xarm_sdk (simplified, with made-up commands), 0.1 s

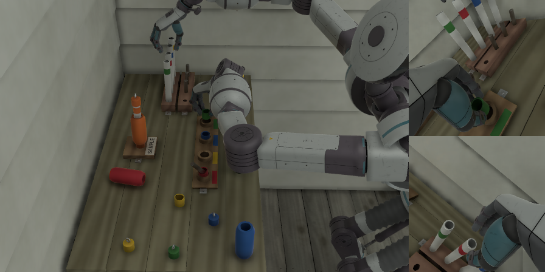R 854 -604 256, 0 0 -100, 98 18 0, 43, tips 21 26 153, 33 90 154, 9 90 154. L 691 -405 76, 0 0 -100, -87 49 0, 25, tips 22 -33 153, 33 -79 155, 9 -79 155. Base. Camera 626 1314 1240, 3 -80 -60, -100 -4 0
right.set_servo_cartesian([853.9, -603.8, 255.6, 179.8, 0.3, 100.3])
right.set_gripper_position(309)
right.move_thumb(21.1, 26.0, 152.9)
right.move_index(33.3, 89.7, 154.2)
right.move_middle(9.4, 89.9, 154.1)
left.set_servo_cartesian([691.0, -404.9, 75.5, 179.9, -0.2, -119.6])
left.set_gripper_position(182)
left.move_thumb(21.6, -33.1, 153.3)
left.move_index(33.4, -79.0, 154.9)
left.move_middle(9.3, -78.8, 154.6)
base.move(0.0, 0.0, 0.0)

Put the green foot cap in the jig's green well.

right.set_servo_cartesian([853.9, -603.8, 254.6, 179.8, 0.3, 100.3])
right.set_gripper_position(312)
right.move_thumb(21.3, 26.2, 152.9)
right.move_index(33.2, 89.5, 154.4)
right.move_middle(9.3, 89.9, 154.1)
left.set_servo_cartesian([691.0, -403.9, 72.5, 180.0, -0.2, -119.6])
left.set_gripper_position(75)
left.move_thumb(22.7, -42.8, 151.6)
left.move_index(32.5, -73.5, 153.6)
left.move_middle(9.0, -74.5, 153.1)
